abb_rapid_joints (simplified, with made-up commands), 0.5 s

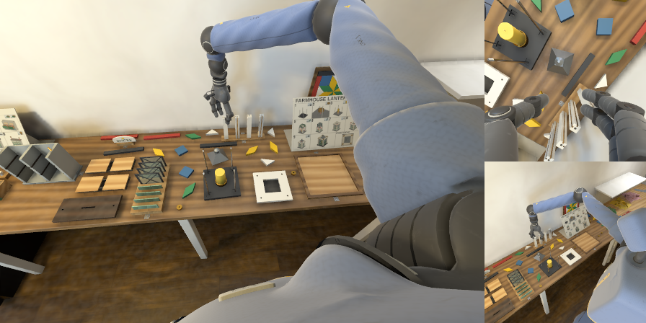R joints 98 31 -116 73 -71 13 121, 922 -281 240, -1 0 -100, 98 21 -1, 58, tips 0 -41 176, 15 39 178, -15 39 178. Torso joints 873. Base. Camera 129 -38 884, 58 -26 -77, -40 -91 0
MoveAbsJ [97.7,30.5,-115.7,73.4,-71.3,12.8,121.1], v10, fine, tool0;
g_MoveTo 57.5;
Set_thumb [0.0,-40.8,176.4];
Set_index [15.2,39.1,177.8];
Set_middle [-15.2,39.4,177.7];
Set_torso [873.0];
Set_base [0.0,0.0,0.0];

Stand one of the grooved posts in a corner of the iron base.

MoveAbsJ [93.4,24.5,-115.8,53.9,-71.8,15.9,122.8], v200, fine, tool0;
Set_index [15.2,38.8,177.7];
Set_middle [-15.2,39.0,177.7];
Set_torso [871.5];
Set_base [0.0,-0.1,0.0];
